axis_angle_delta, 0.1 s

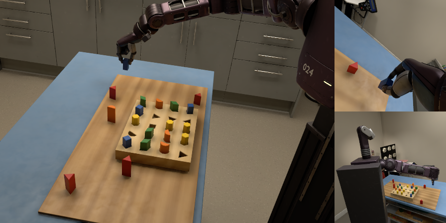R 392 -589 111, 0 0 -100, 83 -56 0, 7, tips 13 24 104, 13 50 105, 5 37 57, -8 33 51, -18 33 46. Base. Camera 676 475 675, -33 -75 -58, -93 35 8

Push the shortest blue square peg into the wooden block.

position: -0.1 5.2 0.8; rotation: 0.44 0.37 0.81 1.0; gripper: 0.0; thumb: 0.1 1.2 -0.3; index: 0.2 -1.1 -0.4; middle: 0.0 0.0 -0.3; ring: 0.0 0.0 -0.2; little: 0.0 0.0 -0.2
